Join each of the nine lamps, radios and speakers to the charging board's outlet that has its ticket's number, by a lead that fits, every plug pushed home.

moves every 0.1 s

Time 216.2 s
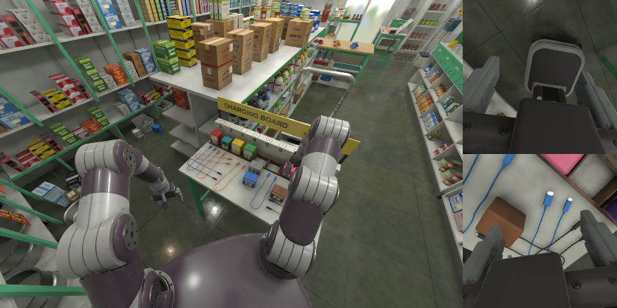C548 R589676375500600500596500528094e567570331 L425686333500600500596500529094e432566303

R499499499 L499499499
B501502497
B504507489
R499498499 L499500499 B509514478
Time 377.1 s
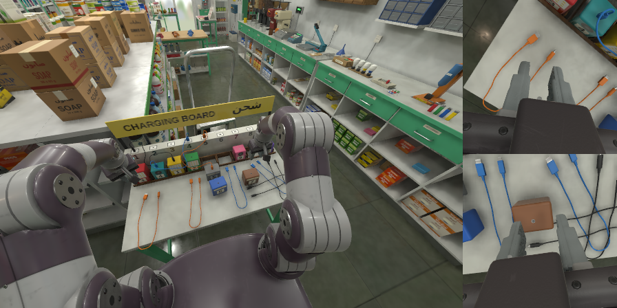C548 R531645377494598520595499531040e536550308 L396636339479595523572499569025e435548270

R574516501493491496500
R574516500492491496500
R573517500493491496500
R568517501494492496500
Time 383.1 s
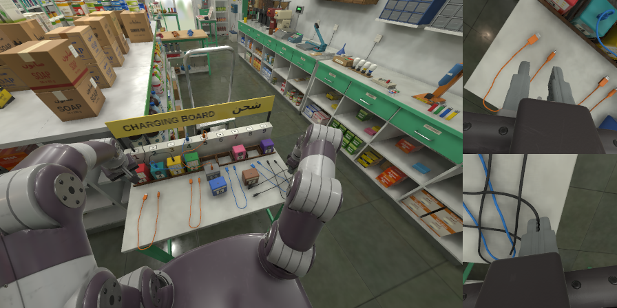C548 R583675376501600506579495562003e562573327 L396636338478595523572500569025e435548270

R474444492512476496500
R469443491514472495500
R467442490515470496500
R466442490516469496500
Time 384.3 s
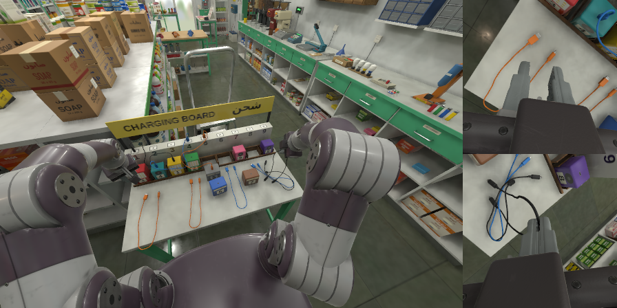C548 R559627370495586551504450586003e542543284 L396637339478595523572500569025e435548271

R500489499504495497500
R500488499504495497500
R500487499504496497500
R500480500506498498500
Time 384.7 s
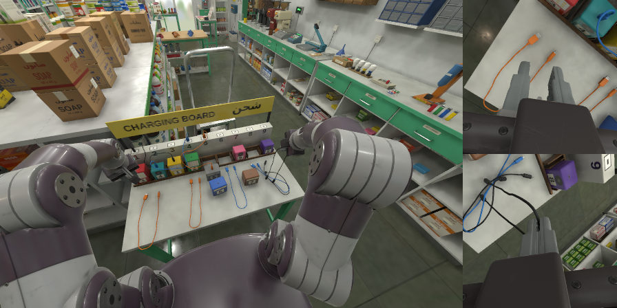C548 R559623369495583555496444583003e541541281 L396637339478595523572500569025e435548271

R500472500509499499500
R500462499512500500500
R500453499514500501500
R500449500515501501500
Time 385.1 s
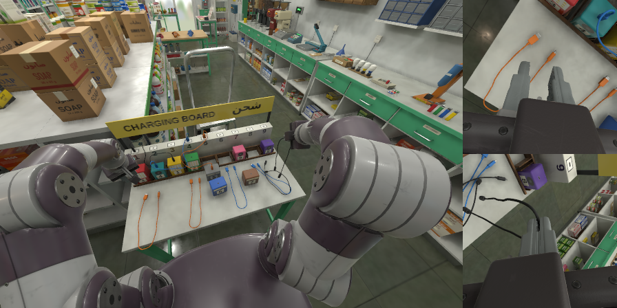C548 R559607370495573569495431573003e538536272 L396637339478595523572500569025e435548271

R500448500516501501500
R500450500515501501500
R501452500515502501500
R500461499512501501500
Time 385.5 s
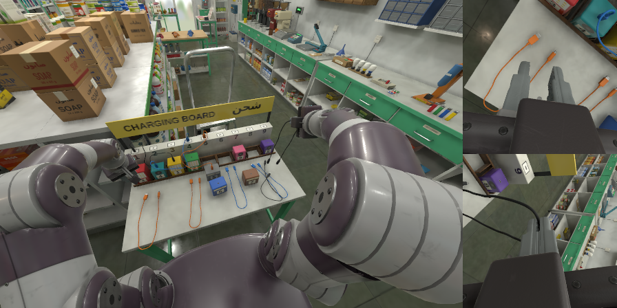C548 R559586370496555583497417555003e533534262 L396637339478595523572500569025e435548271

R500471499509501501500
R500483500
R500493500502500500500
hold
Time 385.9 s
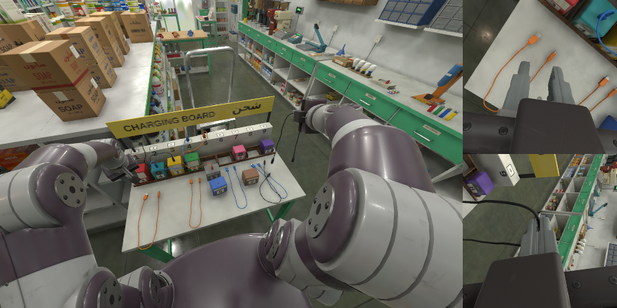C548 R559578370497548587498412548003e531534259 L396637339478595523572500569025e435548271

hold
hold
hold
R501500499
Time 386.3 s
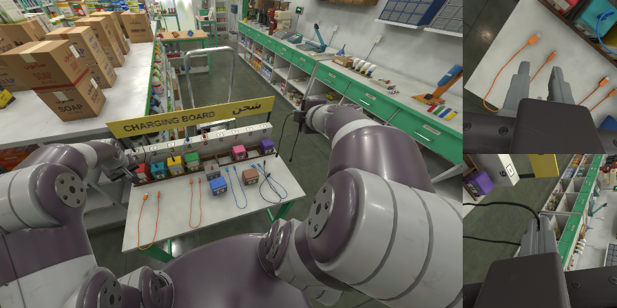C548 R559578370497548588498412548003e531534259 L396637339478595523572500569025e435548271

hold
hold
hold
hold
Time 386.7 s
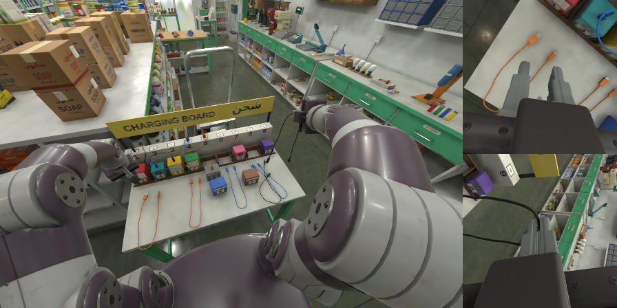C548 R559578370497548588498412548003e531534259 L396637339478595523572500569025e435548271

hold
hold
hold
hold
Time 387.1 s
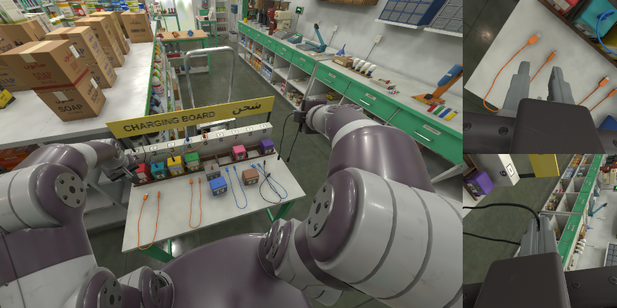C548 R559578370497548588498412548003e531534259 L396637339478595523572500569025e435548271

hold
hold
hold
hold
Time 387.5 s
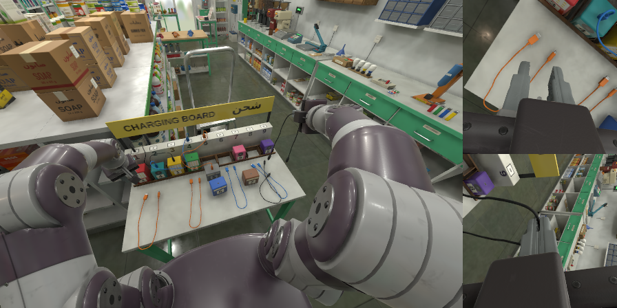C548 R559578370497548588498412548003e531534259 L396637339478595523572500569025e435548271

hold
hold
hold
hold
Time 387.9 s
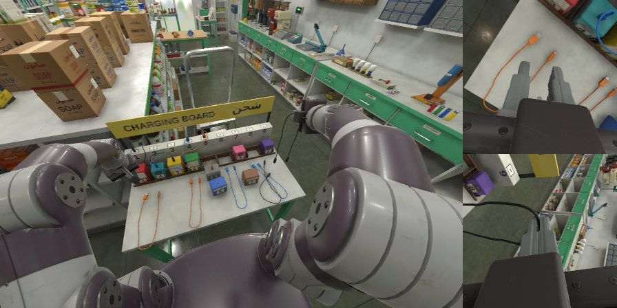C548 R559578370497548588498412548003e531534259 L396637339478595523572500569025e435548271

hold
hold
hold
hold
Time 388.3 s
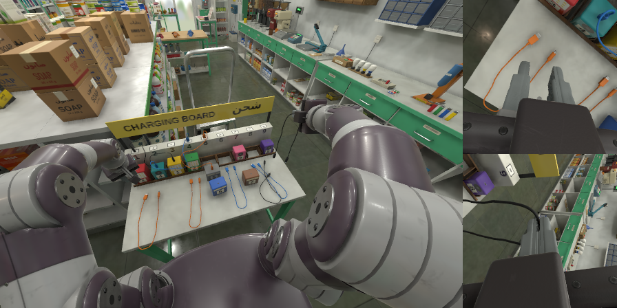C548 R559578370497548588498412548003e531534259 L396637339478595523572500569025e435548271

hold
hold
hold
hold
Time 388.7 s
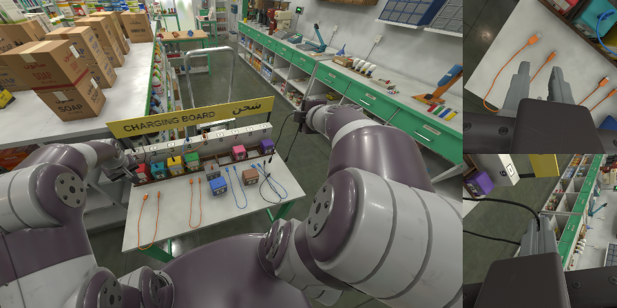C548 R559578370497548588498412548003e531534259 L396637339478595523572500569025e435548271

hold
hold
hold
hold
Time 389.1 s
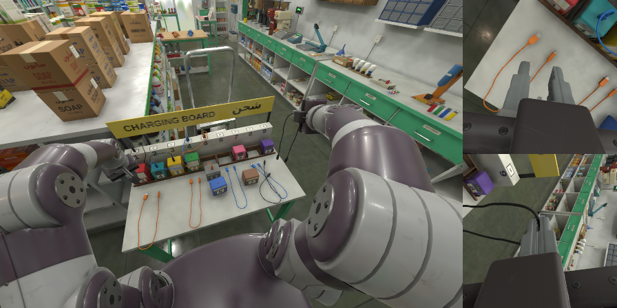C548 R559578370497548588498412548003e531534259 L396637339478595523572500569025e435548271

hold
hold
hold
hold
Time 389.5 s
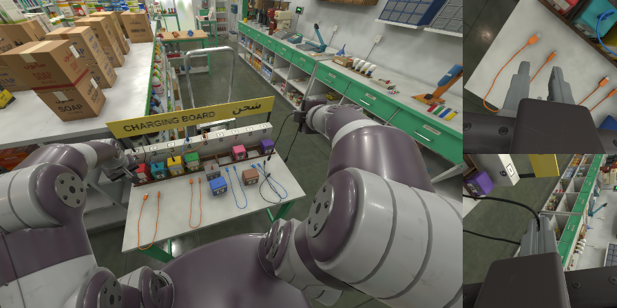C548 R559578370497548588498412548003e531534259 L396637339478595523572500569025e435548271

hold
hold
hold
hold
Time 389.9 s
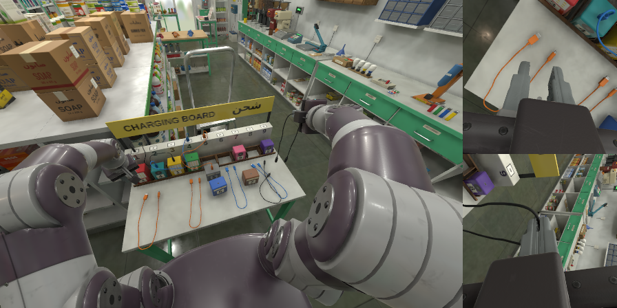C548 R559578370497548588498412548003e531534259 L396637339478595523572500569025e435548271

hold
hold
hold
hold
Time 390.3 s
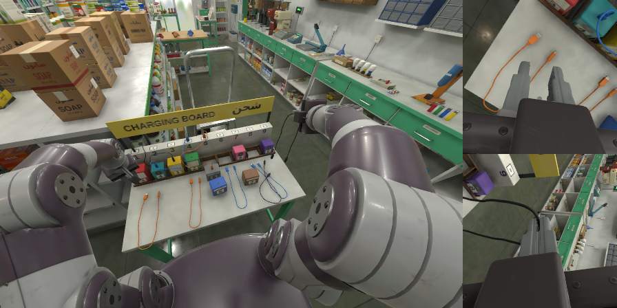C548 R559578370497548588498412548003e531534259 L396637339478595523572500569025e435548271

hold
B499504500
B495514500
B490528500
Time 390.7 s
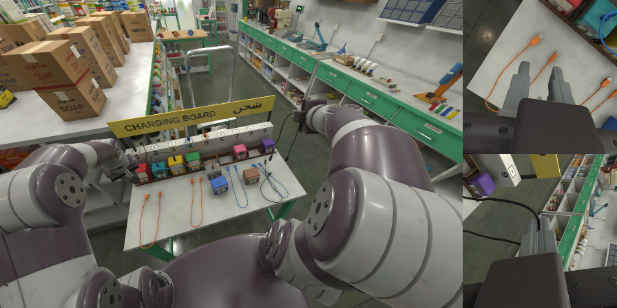C548 R559579369496549587499413549003e530534258 L395637338477595522572501569025e434548270

B486541501
B483550501
B481555501
B480555501
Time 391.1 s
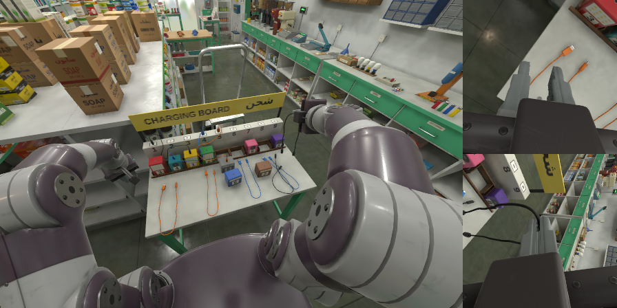C548 R559577369497548588498412548003e531534259 L396637339478595523572500569025e435548271

B481552500
B484545500
B488534501
B493522501
